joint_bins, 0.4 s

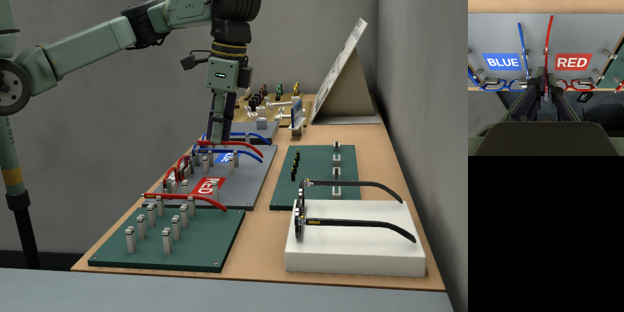R joints -55 105 83 100 -115 -101 -49, 672 21 889, -21 0 -98, 1 -100 0, 3. Torso joints 581. Camera 903 -825 1119, -22 93 -30, 98 21 -7

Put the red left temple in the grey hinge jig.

127 121 133 134 135 134 126 0 128
